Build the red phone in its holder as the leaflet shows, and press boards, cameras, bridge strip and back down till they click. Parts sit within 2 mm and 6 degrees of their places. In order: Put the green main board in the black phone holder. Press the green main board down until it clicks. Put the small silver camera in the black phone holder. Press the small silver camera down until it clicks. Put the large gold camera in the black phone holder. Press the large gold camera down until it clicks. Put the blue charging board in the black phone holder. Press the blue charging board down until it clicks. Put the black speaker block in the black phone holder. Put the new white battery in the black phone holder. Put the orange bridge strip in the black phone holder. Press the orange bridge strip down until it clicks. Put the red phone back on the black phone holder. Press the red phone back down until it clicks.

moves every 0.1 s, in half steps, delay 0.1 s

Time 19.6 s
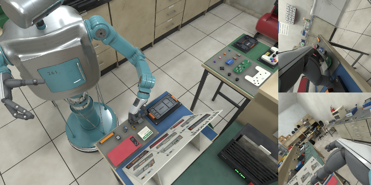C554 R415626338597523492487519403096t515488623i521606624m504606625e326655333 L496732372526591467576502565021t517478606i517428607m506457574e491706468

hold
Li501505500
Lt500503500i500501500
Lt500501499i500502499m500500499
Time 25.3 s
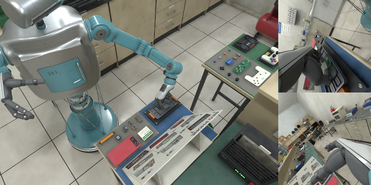C554 R415626338597523492487519403096t515488623i521606624m504606625e326655333 L531729392526590465578502562016t517475607i517433607m506456572e500696477

L502486501i501507498m500500497
L509482504500498500500m500500497
L521484512500496500500m500500497
L527492517
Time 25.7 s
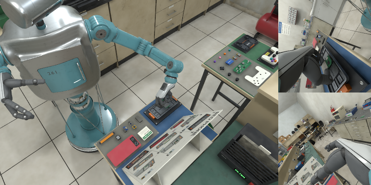C554 R415626338597523492487519403096t515488623i521606624m504606625e326655333 L532726392526590466578501563016t518475607i517433608m506456568e501695477

L525502517500498500500t500494498m500500497
L518504513500498500500
L508502506m500500497
hold
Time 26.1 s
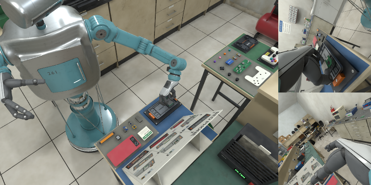C554 R415626338597523492487519403096t515488623i521606624m504606625e326655333 L537726395526590466577502564016t518475607i517433608m506456565e501694478

hold
L501506498504498501500m500499499
L502510497510496500500
L502512497
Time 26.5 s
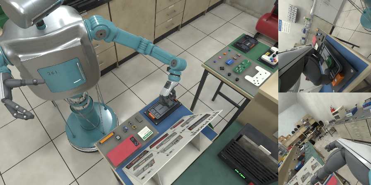C554 R415626338597523492487519403096t515488623i521606624m504606625e326655333 L537727395527591468576500565016t517475607i517433608m506456563e502694478

L501510498
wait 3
Lt500497499i501503499
Lt500500499i500501500
Lt500501500i500499500
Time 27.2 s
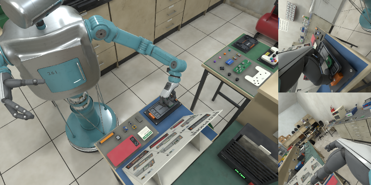C554 R415626338597523492487519403096t515488623i521606624m504606625e326655333 L538728395527592470575499566016t517475607i517433608m506455563e502693477

Lt500502500i500498500
Lt500503500i500497500
hold
L498498499t500501500
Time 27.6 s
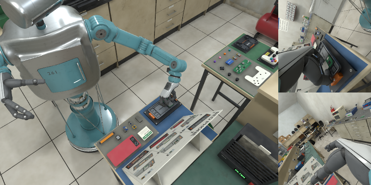C554 R415626338597523492487519403096t515488623i521606624m504606625e326655333 L538728395527592470575499566019t517477607i517432607m506455563e502693477

L498492499
L500486500t500499500
L500486500m500501505
L500490500m500501506
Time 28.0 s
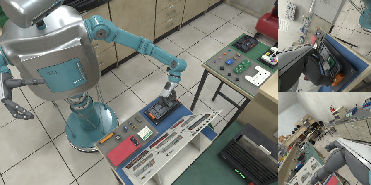C554 R415626338597523492487519403096t515488623i521606624m504606625e326655333 L537727395527592471576499566021t517478607i517430608m506455563e503693477

Lt499499500m500500506
Lm500500506
Lm500500506
hold
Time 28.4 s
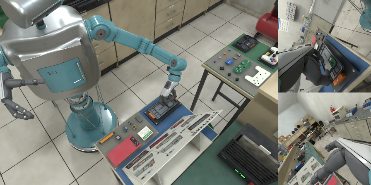C554 R415626338597523492487519403096t515488623i521606624m504606625e326655333 L537725395527592471576499566020t517477607i517430608m506456570e503692477

L503500500499500502500t501494499i500505500
Lt501489499i501510500
L501502498498500503500t500498499i500502499
L502502497498500503500t500502500i500501500
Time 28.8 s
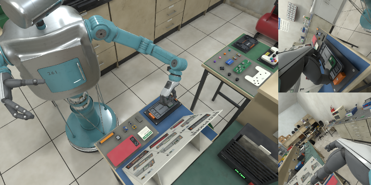C554 R415626338597523492487519403096t515488623i521606624m504606625e326655333 L538725395527592470575499566012t517472606i517434608m506456574e503692477

L504502498498500503500t500499500i500504500
L504502498498500503500t500498500i500504500
L501506498498500503500t500496500i500504500
L500510500t500496500i500502500
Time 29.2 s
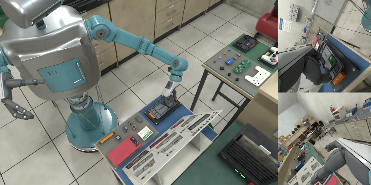C554 R415626338597523492487519403096t515488623i521606624m504606625e326655333 L538726394524592468575503566008t517470606i518438608m506456574e503693476

L500514500
L500514500t500499500
L500516500t501500499i501503499m500500499
L500520500t501498499i501505499m500500497
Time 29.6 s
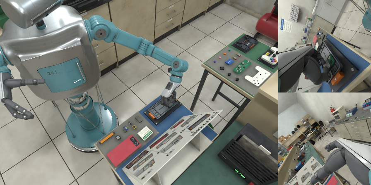C554 R415626338597523492487519403096t515488623i521606624m504606625e326655333 L538727394524592468575504566004t517467606i518440607m506456574e502693475

L499524502t501496498i501506498
L500528503t501497499m500500497
Lt501497500m500500497
L501526506m500500497
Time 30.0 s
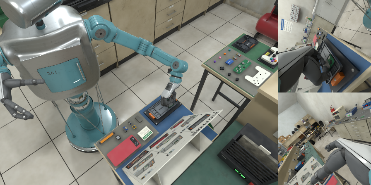C554 R414626338597523492487519403096t515488623i521606624m504606625e326655333 L538728393524591467575504566000t517465603i519443605m506456571e502694475

hold
Li500503501m500500497
hold
L494512501i500502501
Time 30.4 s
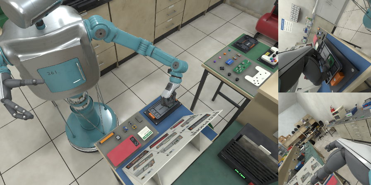C554 R414626338597523492487519403096t515488623i521606624m504606625e326655333 L538728393524591467575504566000t517464604i519443605m506456567e502694475

L483486493505500503500t501502502i500499502m500500502
L461472480512500511500t501505502i499494502m500500505
L436472462519498518500t500506502i499492502m500500504
L421486456524496524500i499495501m500500506
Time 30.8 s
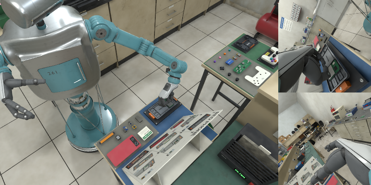C554 R415626338597523492487519403096t515488623i521606624m504606625e327655333 L532725391519594473575504566004t518466605i518440607m507456569e503693474

L422494458526496526500
L427498461525498527500
L429500462526498528500
L430502461526496528500
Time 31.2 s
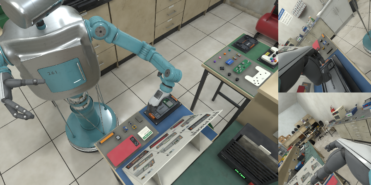C554 R415626338597523492487519403096t515488623i521606624m504606625e326655333 L515724383500600492572505569008t518469606i518437608m507457574e506693464

L428502459526496528500
L427508461525496527500
L429516462523498523500
L438520466518498520500
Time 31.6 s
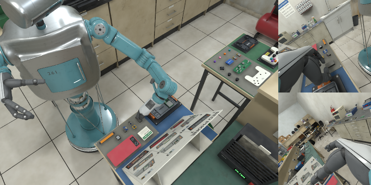C554 R415626338597523492487519403096t515488623i521606624m504606625e326655333 L498725375481597512569505572008t518469606i518437608m507457574e504695451

L451520475511498512500
L469516485505498506500
L487508494
hold
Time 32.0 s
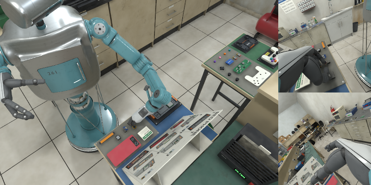C554 R415626338597523492487519403096t515488623i521606624m504606625e326655333 L489729371473594519568505573008t518469606i518437608m507457574e500698443

hold
hold
L492504494505502506500
L482506487512502514500
L477508484516502516500
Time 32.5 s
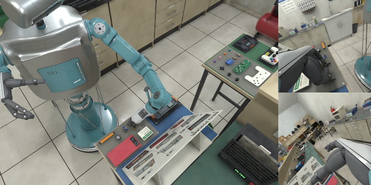C554 R415626338597523492487519403096t515488623i521606624m504606625e326655333 L488729370470593522568505573008t518469606i518437608m507457574e500698442

L479508485514500515500
L484510491508500510500
L493512495
L497512498500500500500
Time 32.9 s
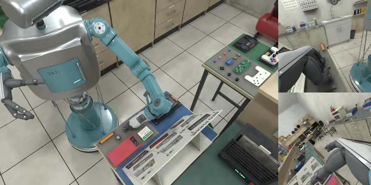C554 R415626338597523492487519403096t515488623i521606624m504606625e326655333 L484731368462588529568505573008t518469606i518437608m507457574e498698435

L498510499
hold
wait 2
Lt500495500i501505500
hold
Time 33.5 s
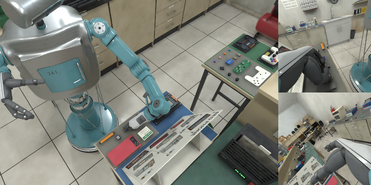C554 R415626338597523492487519403096t515488623i521606624m504606625e326655333 L483732368462588530568505573008t518469606i518437608m507457574e497698435

Li500505500
Li500505500
Lt500502499i500501499
Lt501500498i501503498m500500498
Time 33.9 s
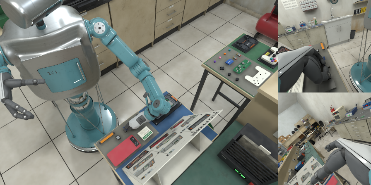C554 R415626338597523492487519403096t515488623i521606624m504606625e326655333 L483732368462588529568505573002t517465607i518441608m507456574e497698435

Lt501498498i501503498m500500497
Lm500500497
L500490500t500495498i500504498m500500497
L502476501501496498500t500495498i501505498m500500497
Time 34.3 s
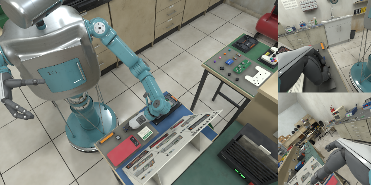C554 R415626338597523492487519403096t515488623i521606624m504606625e326655333 L483732368462588529568505573002t518466606i519442607m507456571e497698435

L511466508500488493500m500500497
L527464521500478486500t500494498i501506498m500500497
L540472530502470484500m500500497
L546484532503468482500t500494497m500500497
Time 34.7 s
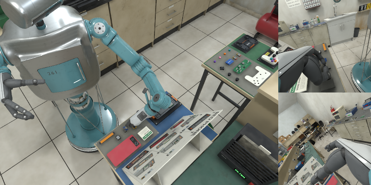C554 R415626337597523492487519403096t515488623i521606624m504606625e326655333 L486726370465590526562501579002t518466606i519442608m507456568e500697440

L546494532501468481500e510498559
L543498530501468481500m500500497
L541500532501468481500
L540500530502468480500
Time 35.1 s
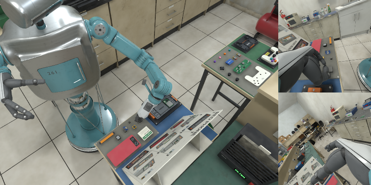C554 R415626338597523492487519403096t515488623i521606624m504606625e326655333 L496724376472594520541493591002t518466607i518442608m507456565e503697453

L539500528502468480500i501506497m500499499
L538498526501468481500
L538498526501468481500
L538500526502468480500
